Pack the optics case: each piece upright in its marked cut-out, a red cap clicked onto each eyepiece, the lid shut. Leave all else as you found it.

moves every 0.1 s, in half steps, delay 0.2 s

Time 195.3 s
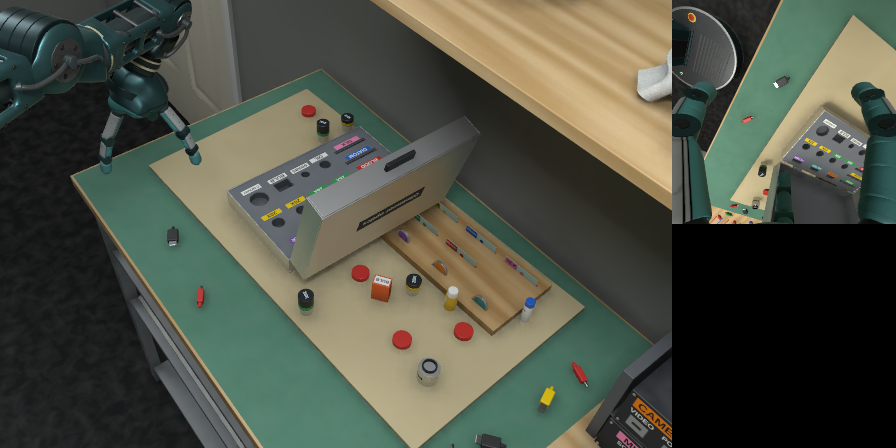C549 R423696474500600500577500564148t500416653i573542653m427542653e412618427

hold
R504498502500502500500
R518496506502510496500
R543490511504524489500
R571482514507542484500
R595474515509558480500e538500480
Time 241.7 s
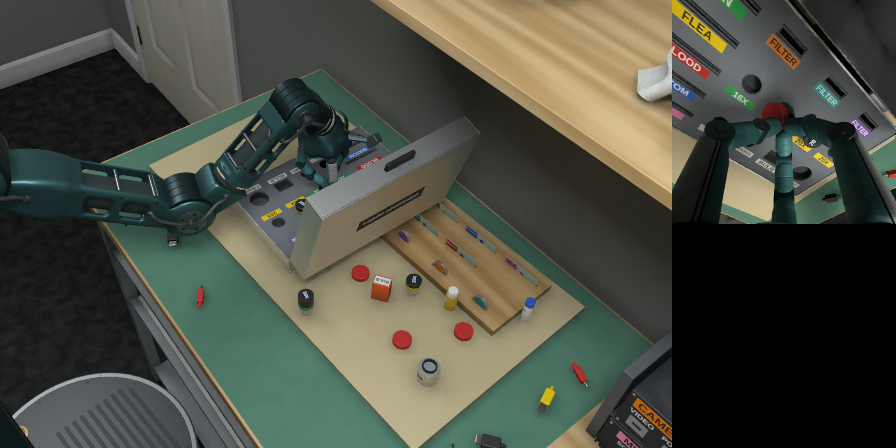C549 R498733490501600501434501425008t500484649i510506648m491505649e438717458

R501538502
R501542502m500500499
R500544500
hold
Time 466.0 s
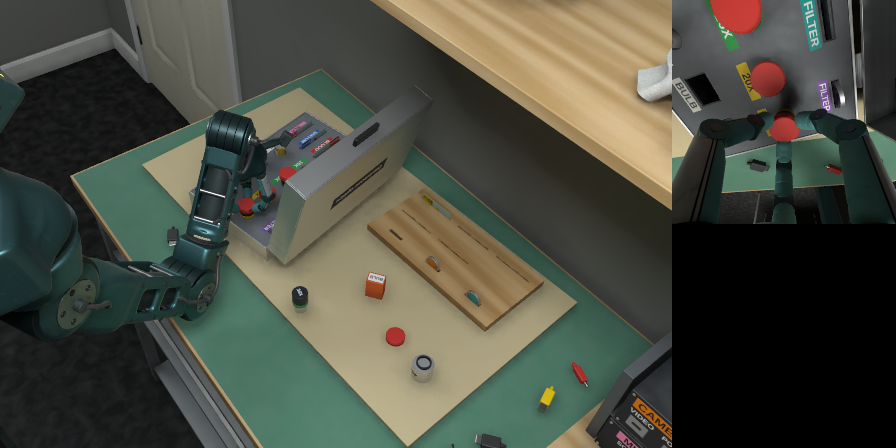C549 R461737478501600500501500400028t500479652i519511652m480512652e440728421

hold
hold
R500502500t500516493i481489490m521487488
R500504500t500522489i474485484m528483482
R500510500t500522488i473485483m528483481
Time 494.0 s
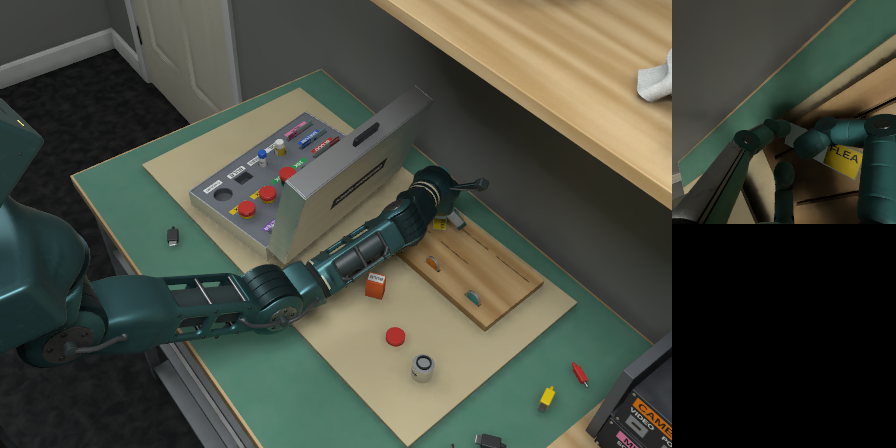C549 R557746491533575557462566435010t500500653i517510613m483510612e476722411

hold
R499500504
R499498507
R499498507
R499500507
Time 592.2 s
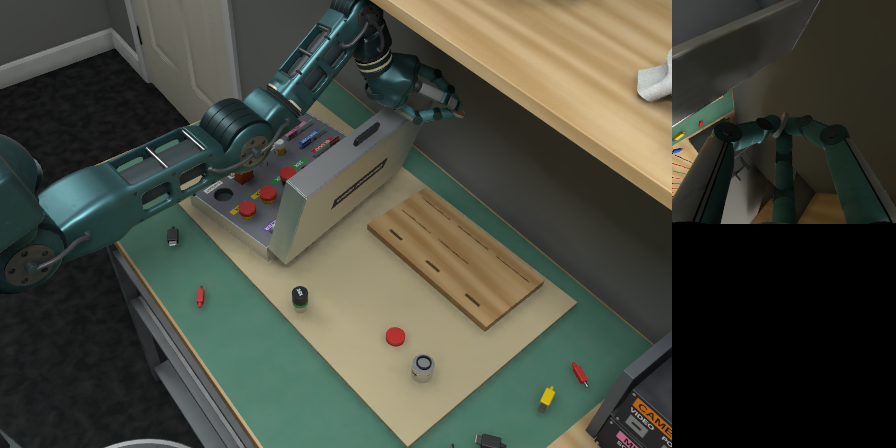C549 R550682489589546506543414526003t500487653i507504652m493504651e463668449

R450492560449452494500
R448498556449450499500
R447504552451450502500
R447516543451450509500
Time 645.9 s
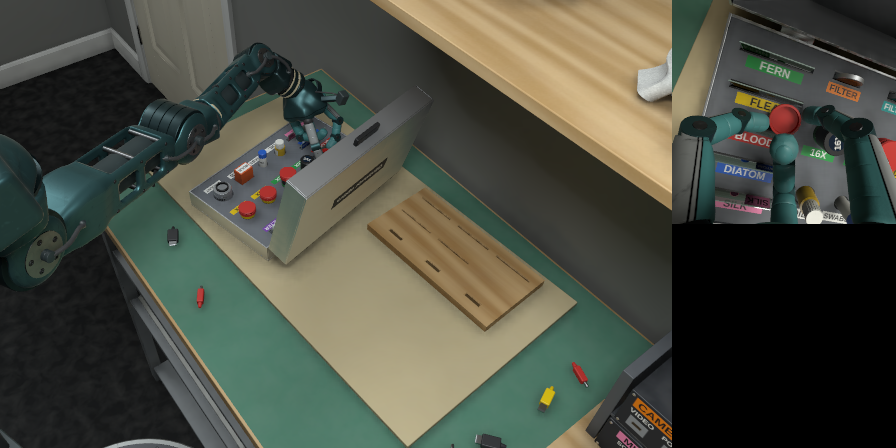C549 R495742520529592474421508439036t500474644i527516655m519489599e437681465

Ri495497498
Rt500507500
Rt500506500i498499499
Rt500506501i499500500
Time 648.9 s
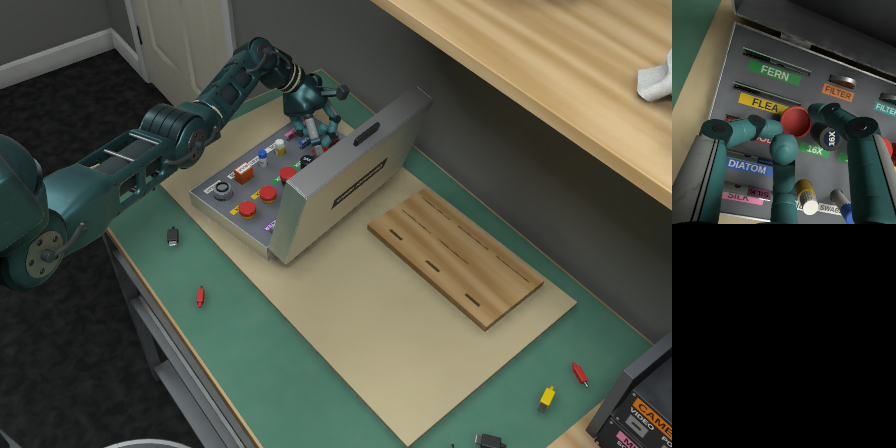C549 R495738520529592474421508439030t500489642i533519656m519489599e437683464

R500478500
R499478498
R500476500
R499478498
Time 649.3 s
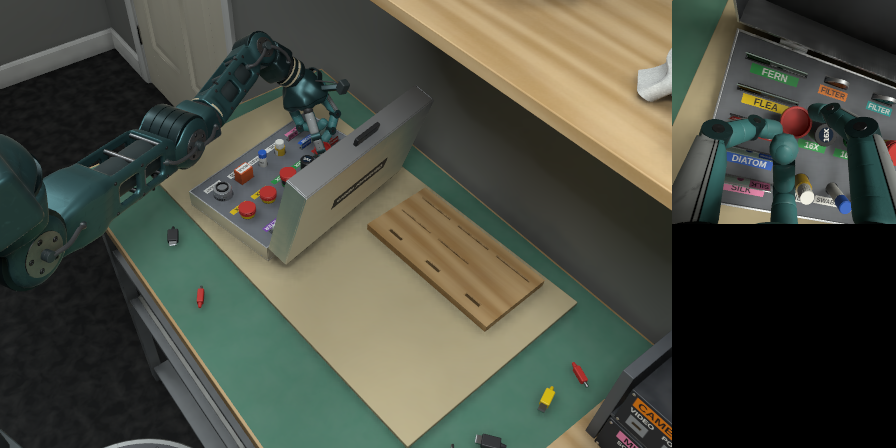C549 R495734520529592474421508439030t500489642i533519656m519489599e437684464

R500480500
R500486500
hold
hold
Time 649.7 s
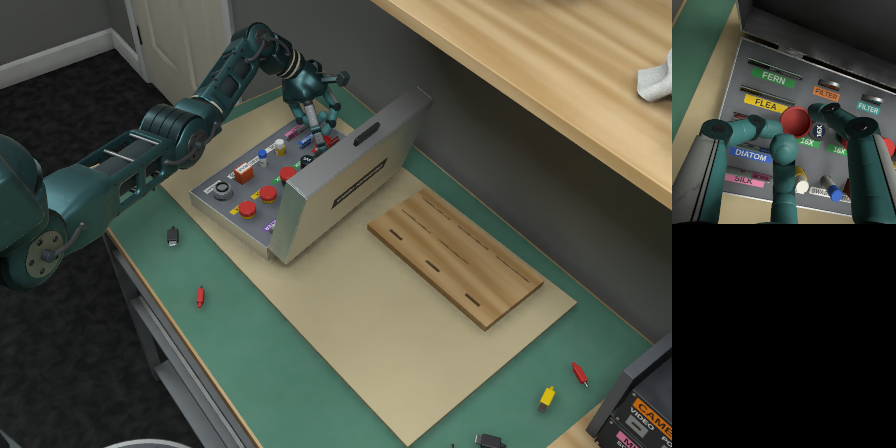C549 R495730520529592474421508439030t500489642i533519656m519489599e437683464

hold
R498488496502504499500
R494478492505508498500
R487480482508516494500
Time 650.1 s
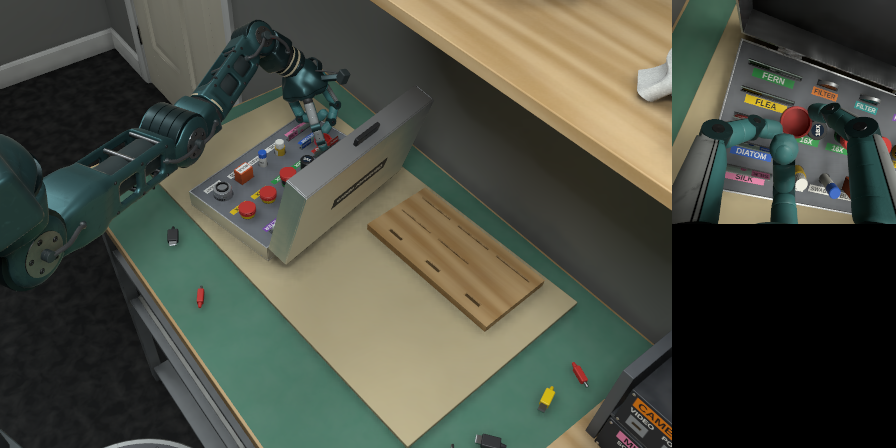C549 R495729520529592474421508439030t500489642i533519656m519489599e437683464

R481488467514524492500
R472494451519532489500
R463498436523538488500
R454502422528542485500
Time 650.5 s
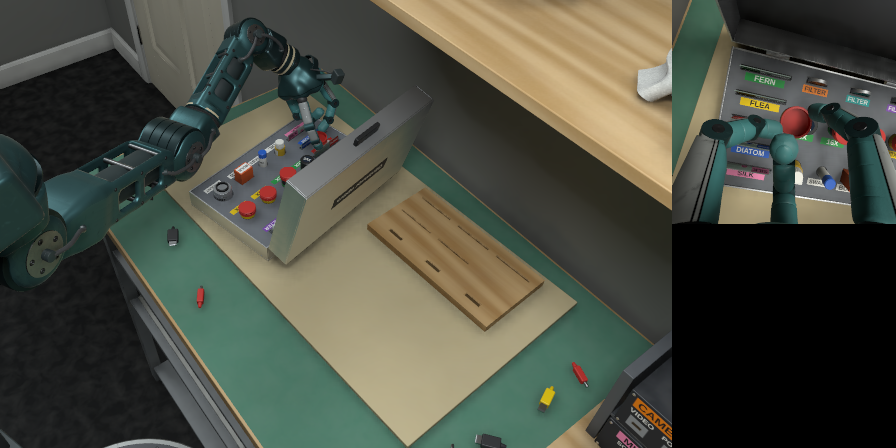C549 R492726515530593478415516451030t500489642i533519656m519489599e433696461

R447504410532544484500
R441510397535546485500
R440512389537548486500
R439516383541550484500
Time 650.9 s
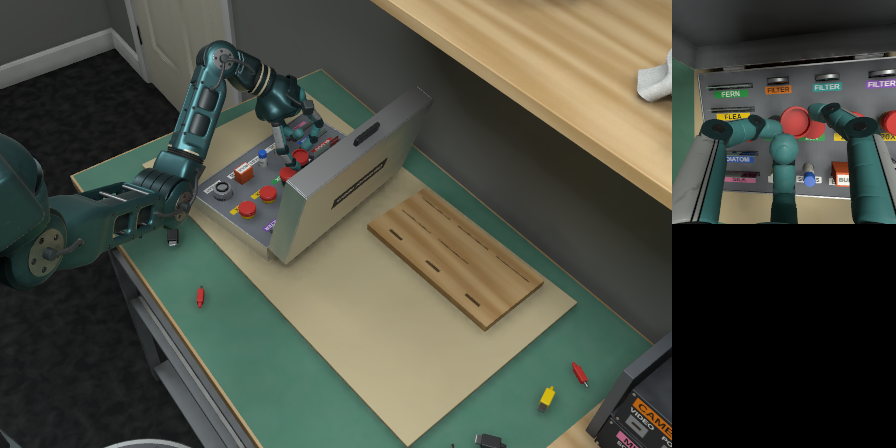C549 R483726499535593489407533482030t500489642i533519656m519489599e425717449

R440518380544550485500
R447522375546548486500
R459524374547548488500
R480526377550546489500
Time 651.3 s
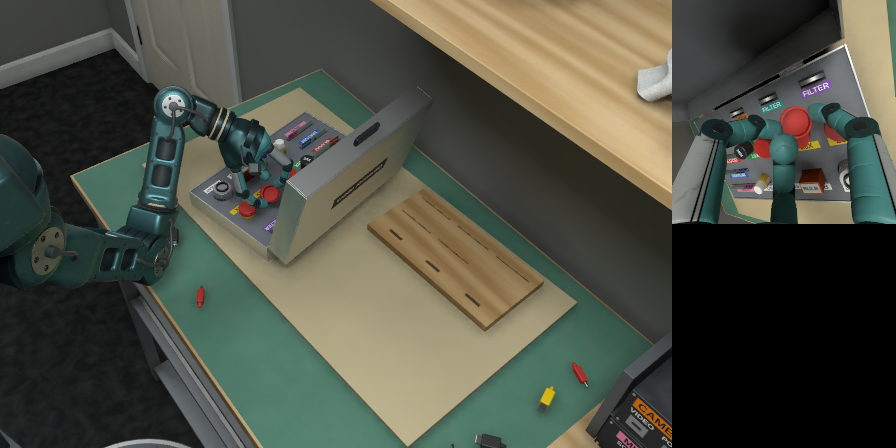C549 R471729476544590505413541525030t500489642i533519656m519489599e415734431

R503528383552546490500
R535528392554546493500
R561528407554546498500
R585524421555542502500
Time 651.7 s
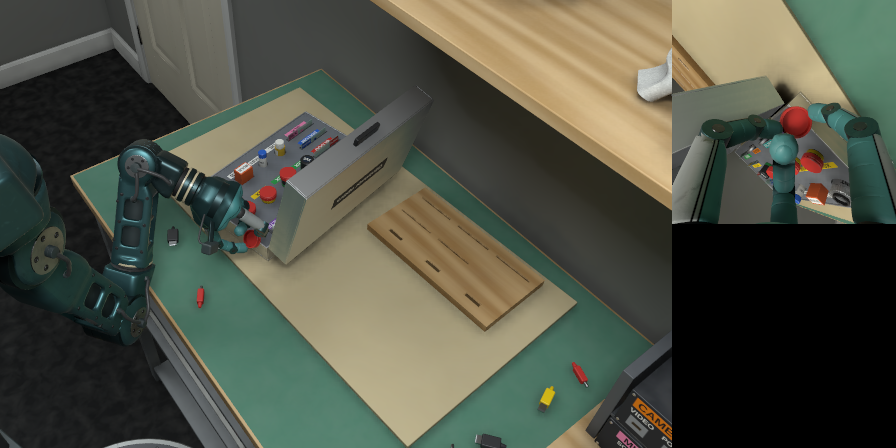C549 R468735451554581521430530565030t500489642i533519656m519489599e409744408

R598518430558538503500
R606510438560534506500
R611504444561532510500
R611500450562528512500
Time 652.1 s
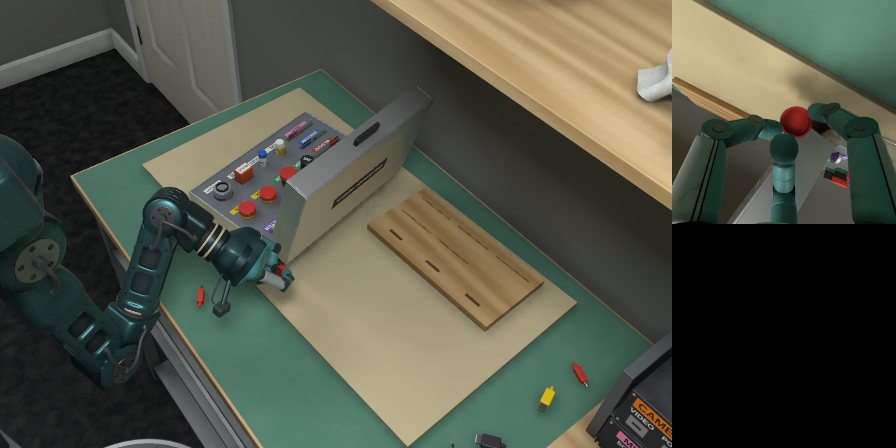C549 R486739436561570536452497588030t500489642i533519656m519489599e411746398

R606500457561524514500
R586504466557518514500
R565510473548514514500
R537522486531510510500
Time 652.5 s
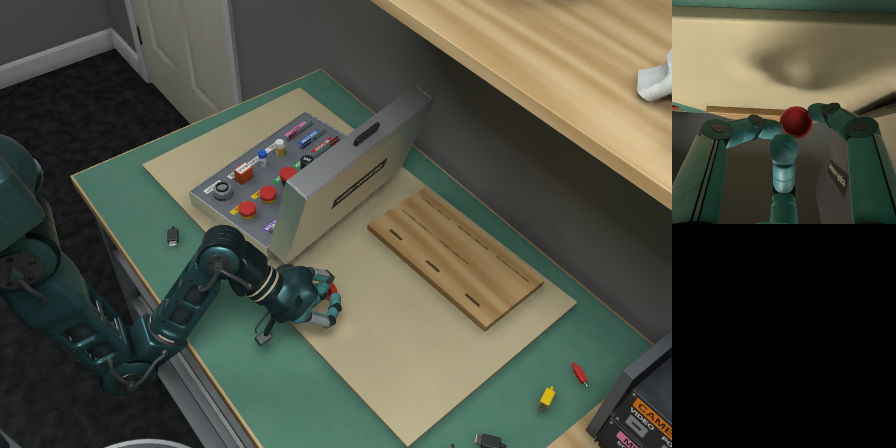C549 R508739426563557552471455584030t500489642i533519656m519489599e422744395

R517530495513504505500
R504524500503502503500
hold
hold
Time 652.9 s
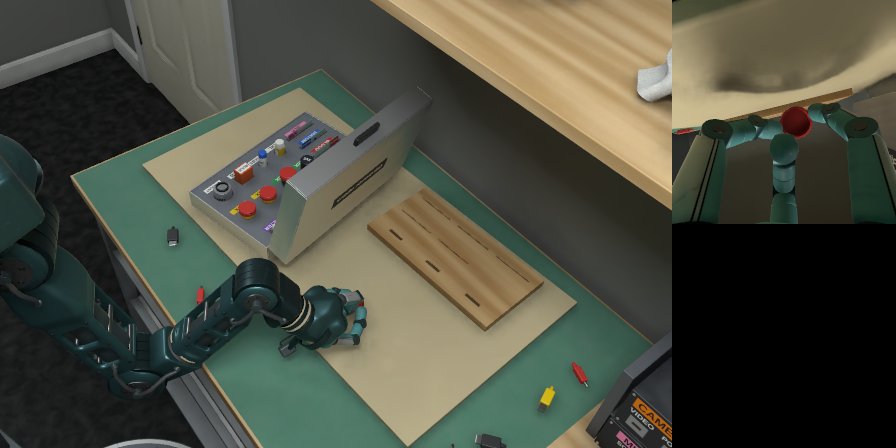C549 R514743424563550559479438575030t500489642i533519656m519489599e423744393

hold
R500504500
R500510500
R500514500
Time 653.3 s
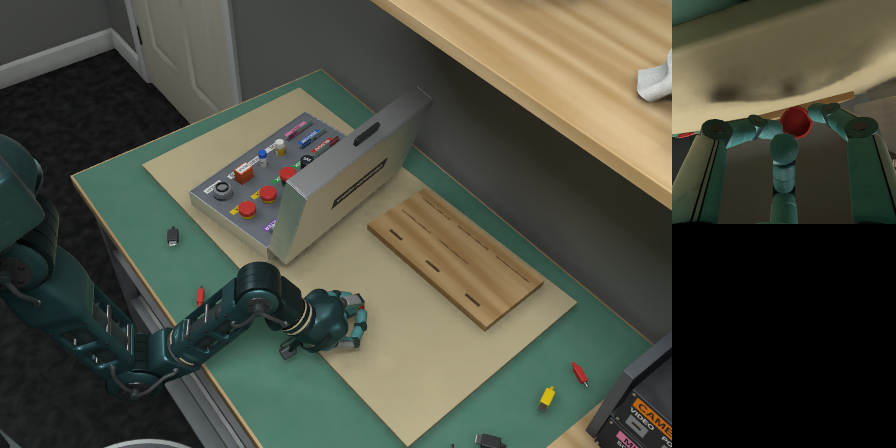C549 R515744424563550559479438575030t500489642i533519656m519489599e423744393

R500512500
R500508500
R500506500
R500504500
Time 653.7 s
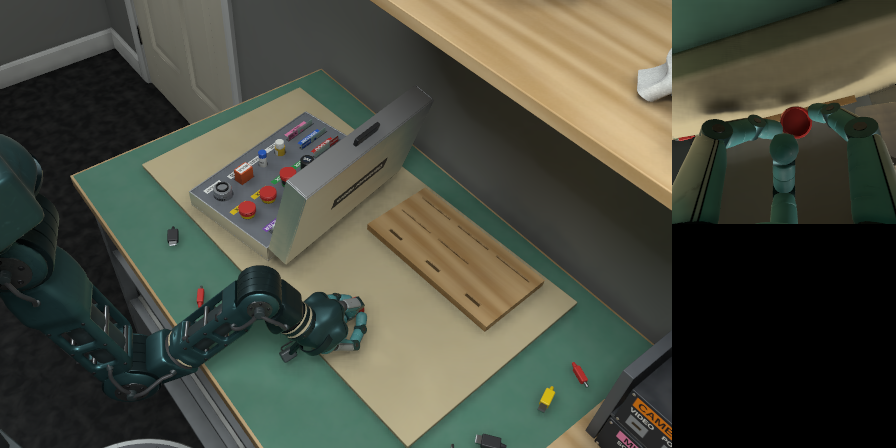C549 R515746424563550559479438575030t500489642i533519656m519489599e421744393

R500504500
hold
hold
hold
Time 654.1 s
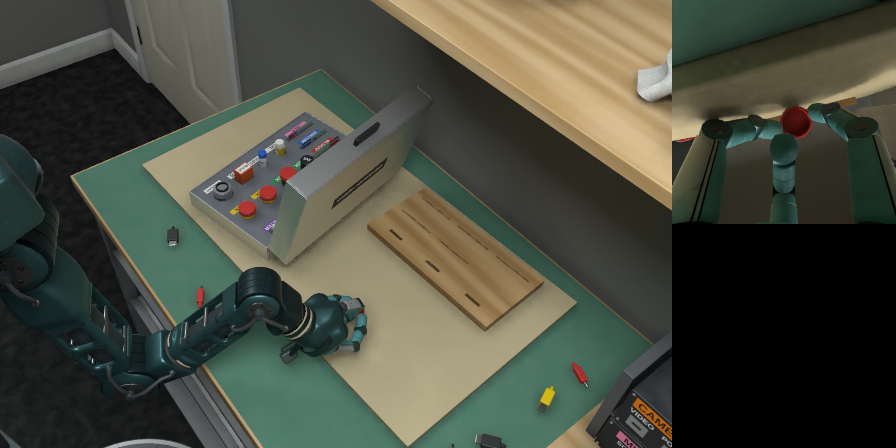C549 R515747424563550559479438575030t500489642i533519656m519489599e421744393

R498502501501500497500
hold
R497502499502500495500
hold
R499500498501500497500
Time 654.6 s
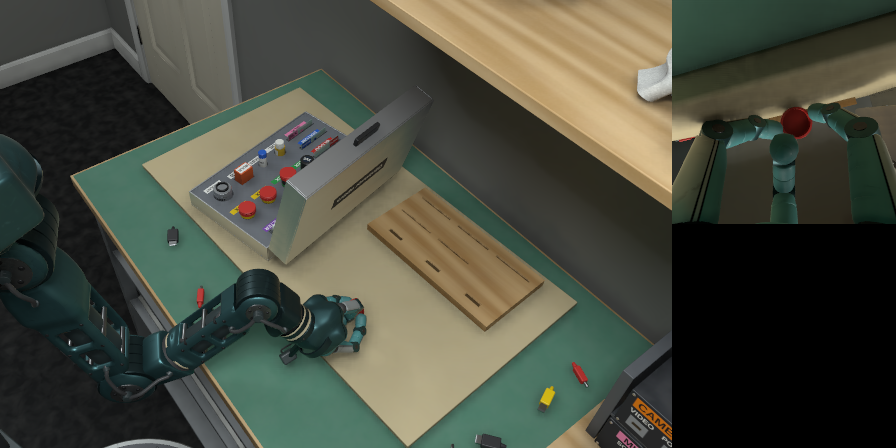C549 R514748424564549559478438575030t500489642i533519656m519489599e419745393

hold
hold
Rt500495500i503502499
hold
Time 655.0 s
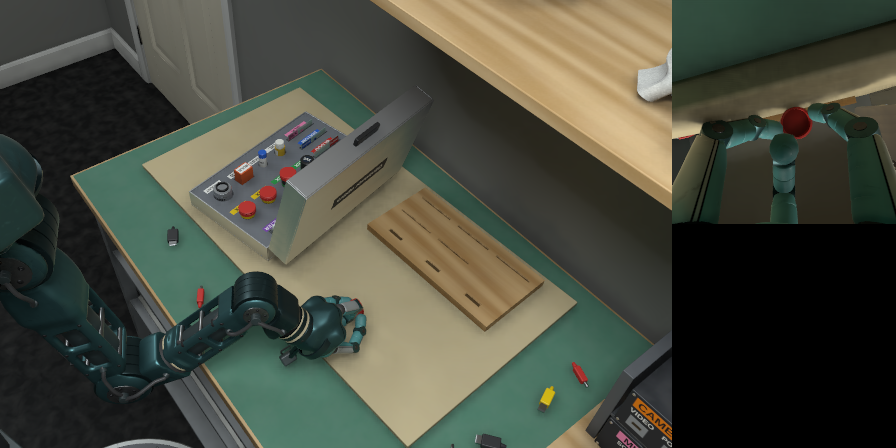C549 R514747424565548559477437575030t500489642i533519656m519489599e418745392

hold
Rt500495501i503502499
Rt500496500
Rt500496500i501501499
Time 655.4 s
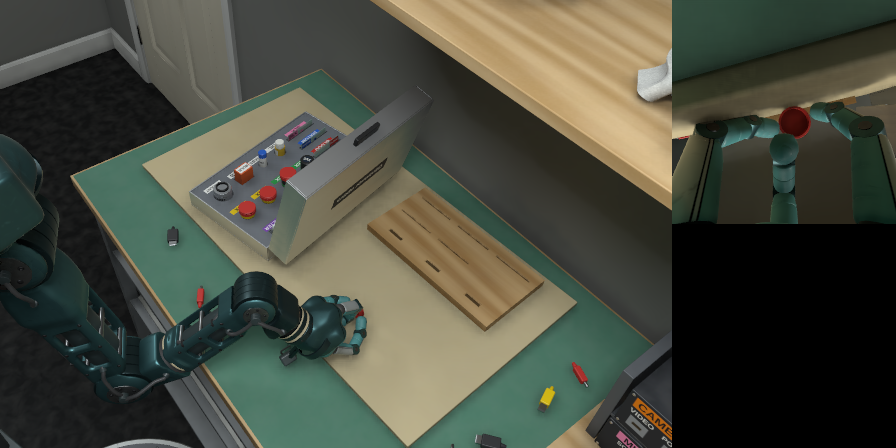C549 R514747424565548559477437575035t500485642i536521654m519489599e418745392

R499502498t500496500i499500499
Rt500495500i499499499
hold
Rt500494501
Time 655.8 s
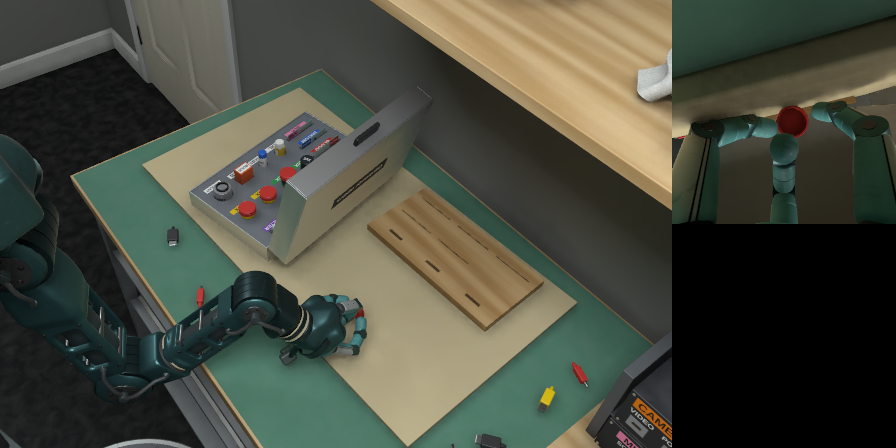C549 R514747424565547560477438575037t500482640i535520653m519489599e418745393

Rt500494502
Rt500494504
hold
R498502496t500495505
R498500495t500496504
R494498492t500497503
R489496490t500500501
R484492488t500501499
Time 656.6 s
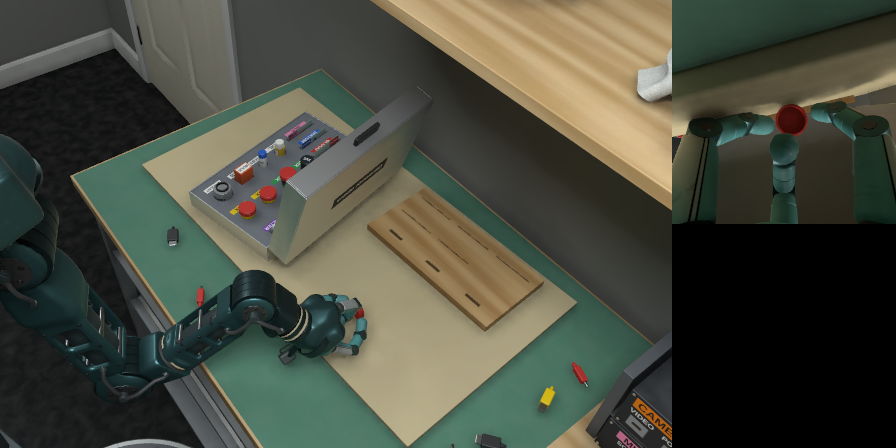C549 R514747423565548559477438575039t500479644i535520653m519489599e418745392

R480490489
R480488489t500502499
R481488491t500501499
R488490492
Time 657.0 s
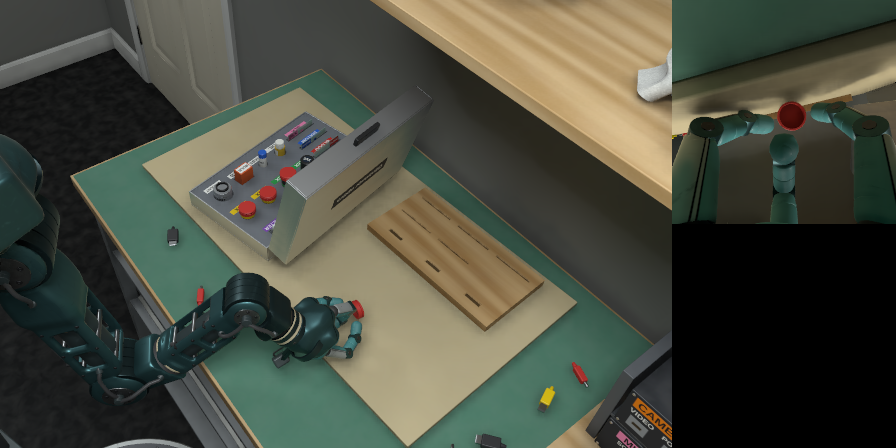C549 R510745421565548559478437575039t500480644i535520653m519489599e416745392

hold
hold
hold
R504496498511508504500t500472509i497498499m492505525
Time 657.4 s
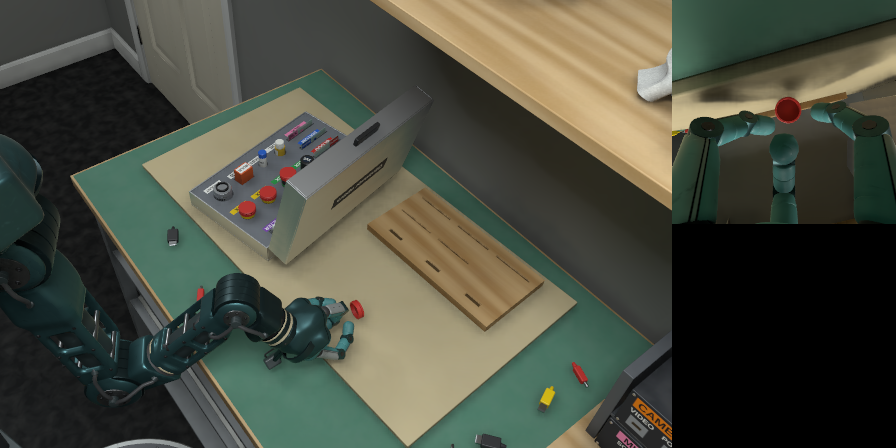C549 R508743420565548559478437575038t500481643i535520653m519489599e415745391

R505490496521518508500t500456509i492495499m466520553
R509484491532530514500t500465506i489494500m467519548
R514482492540536517500t500481500i490494500m476514526
R519486494547542523500t500488500i490494500m492505507
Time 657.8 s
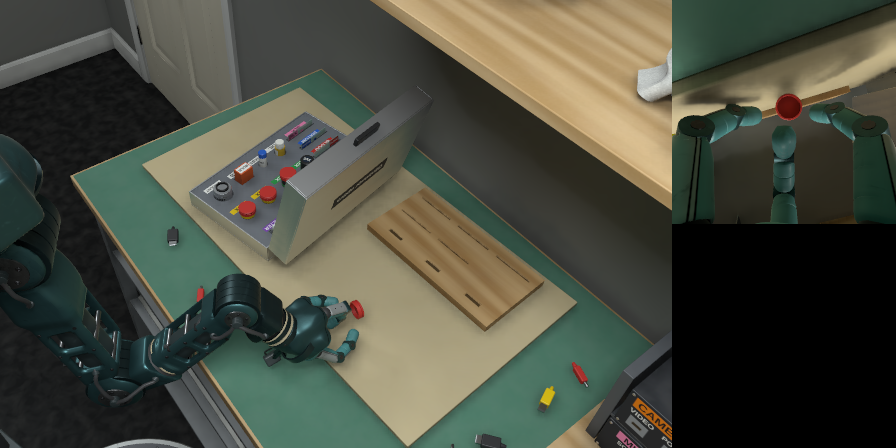C549 R509742419568544559486430570043t500450652i531518652m503498638e417745391

R521488497551544526500t500490500i489494500
R523488503553546525500t500494499i490494500
R527488507554546524500t500501499i495497500
R529488511554546524500t500509500i496498500
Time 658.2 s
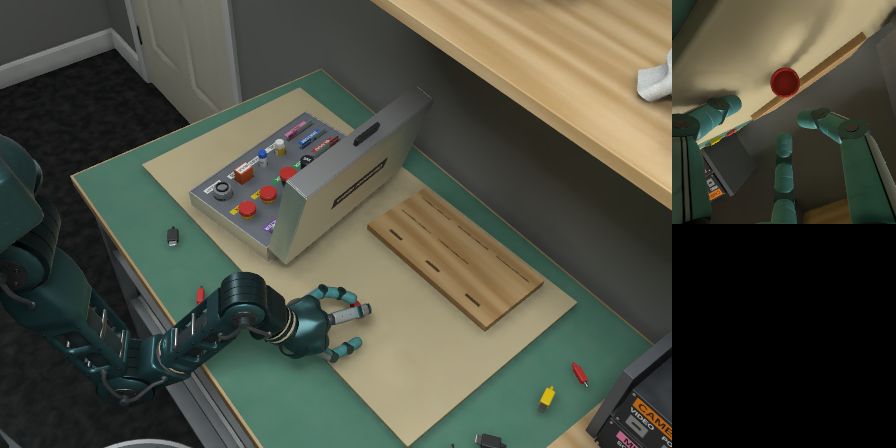C549 R513737417579537550514411543047t500440653i518511653m487507653e422744392

R530488509553546525500t500515500
R529488507552546527500t500513500i498499500
R527490508550546528500t500512500
R526492510548548529500t500512500
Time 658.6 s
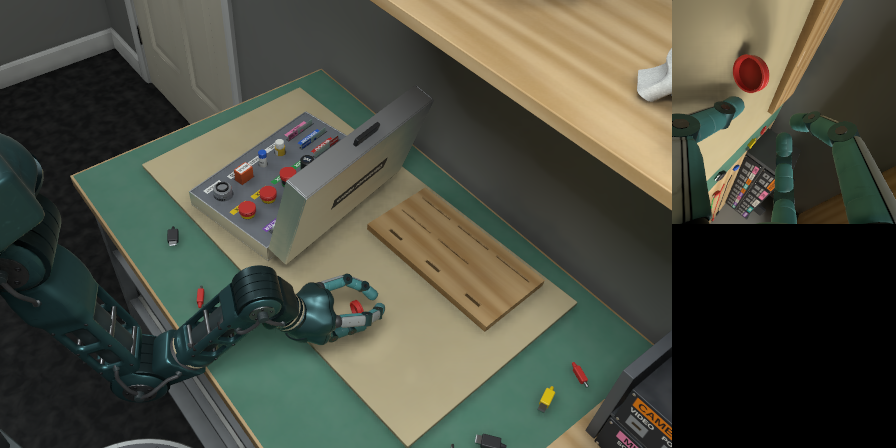C549 R520735419587535536538407500037t500450653i513508653m487507653e428742393

R527494512544548531500t500512500
R526498515541550532500t500512500
R523498516538552536500t500512500
R519500518536552537500t500513500
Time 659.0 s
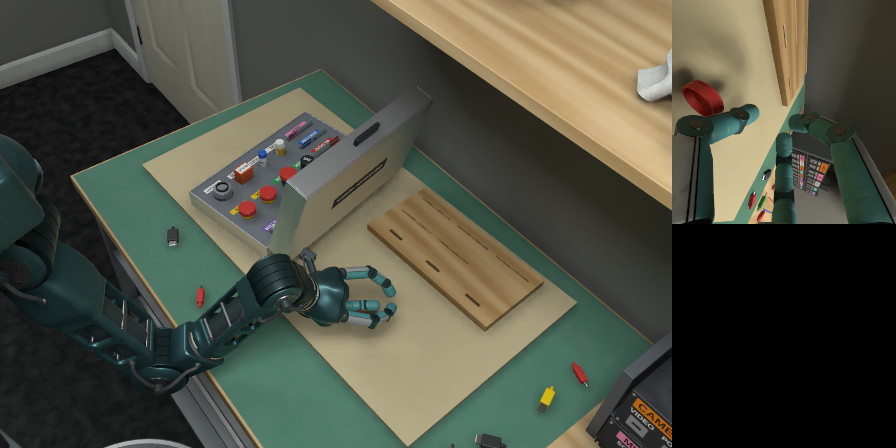C549 R525734421587545519548424457026t500465653i513507653m487507653e436739395

R514500518532552538500t500513500
R510502517529554540500t500502499i498499499m502499499
R508500518528554542500t500503498i494496497m506496497
R505500517524554544500t500505500i500500499m500500499
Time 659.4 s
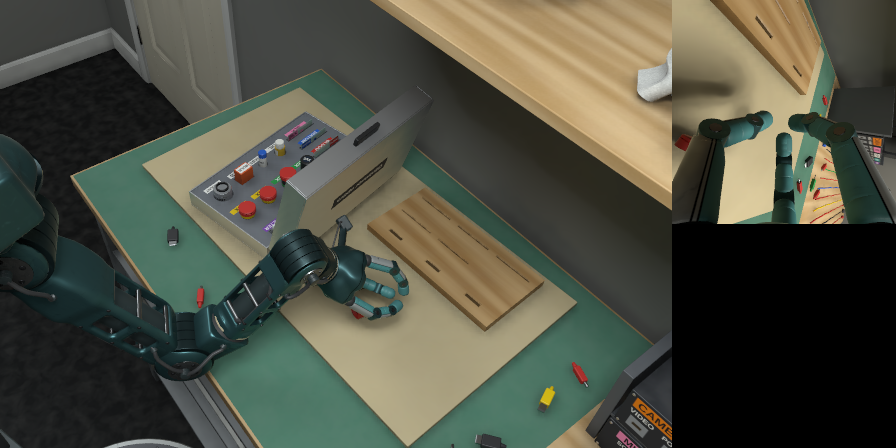C549 R529734424577564501542451424016t500481653i513507653m487507653e446733400

R505500515522554545500t500504499i497498498m503498498
R502500514518554546500t500506498i494496497m506496497
R499498513517552547500t500501501i503501502m497501502
R494496511516550550500t500501500i501501500m499500500
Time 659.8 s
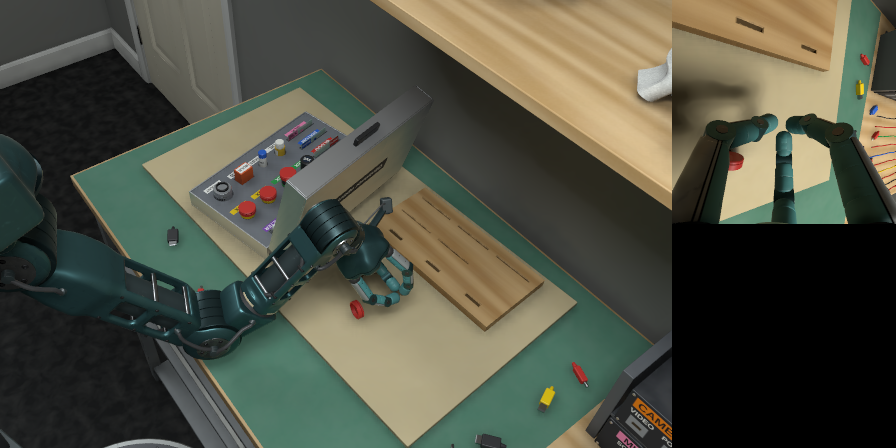C549 R529735427550586488520475405008t500484651i509505650m491505651e457724405

R491496509514550551500t500505498i496498497m504498497
R487496506511548554500t500500501i503502501m497502501
R486496504509544555500
R483496501507538554500
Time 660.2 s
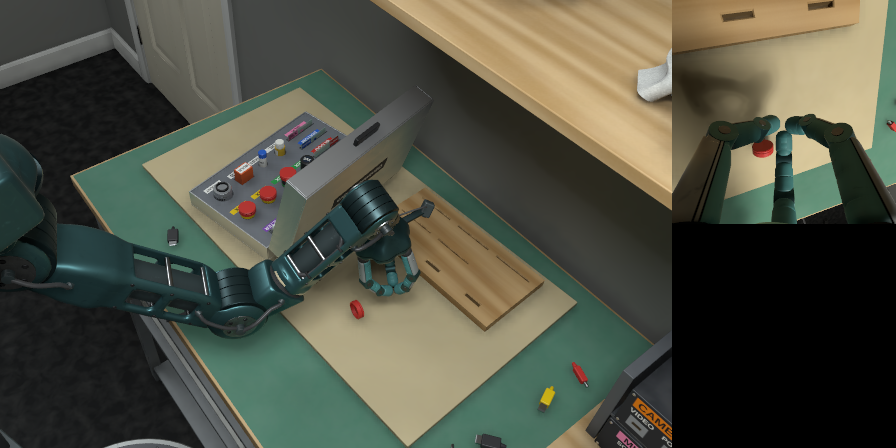C549 R527735429512598486492487401002t500488650i507504649m493504649e468713406

R481498497506532548500
R485508496503524536500
R492518497501514522500
R496516500502506510500
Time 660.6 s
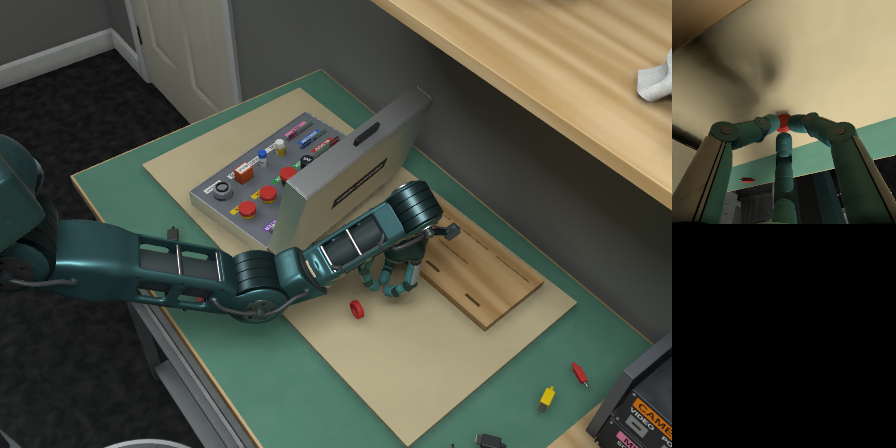C549 R522734429473596492472484405012t500486653i512507652m488507652e474703404

hold
hold
hold
R500506500
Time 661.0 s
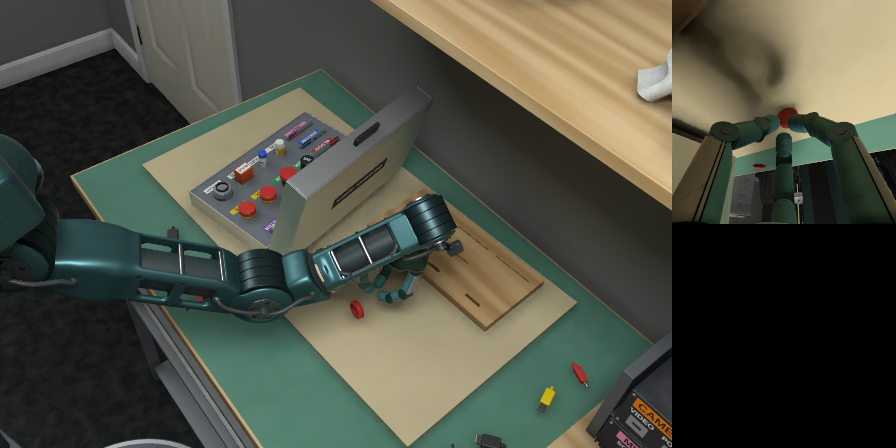C549 R521737429466594494469483407012t500486653i512507652m488507652e475703404

R499510503500498500500
R499514503498496501500
R499512503499496498500
R499514503499496498500
